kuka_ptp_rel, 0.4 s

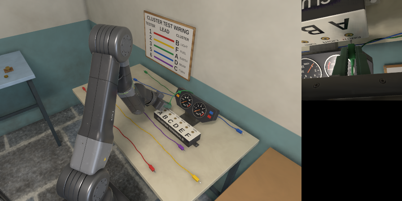R joints -20 43 108 -114 33 146, 626 119 73, 73 -26 -64, 34 94 0, 12. Torso joints 419. Base. Camera -34 -382 761, 57 54 -62, 68 -74 -2

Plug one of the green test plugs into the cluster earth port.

PTP_REL {A1 -0.09, A2 -0.25, A3 -0.18, A4 0.78, A5 -0.13, A6 -0.82}
GRIP(9.4)
